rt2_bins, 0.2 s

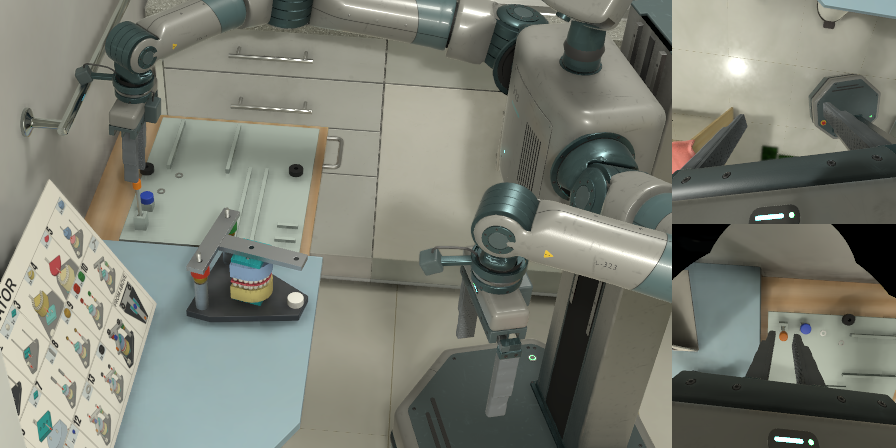R 788 -186 125, 8 -3 -100, -36 -93 0, 28. L 355 487 254, 0 0 -100, 0 -100 0, 128. Base. Camera 757 1380 1319, -16 -74 -65, -98 19 3

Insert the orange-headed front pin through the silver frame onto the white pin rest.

0 127 129 114 128 128 128 198 128 128 128 128 128 128 0 128 128 128
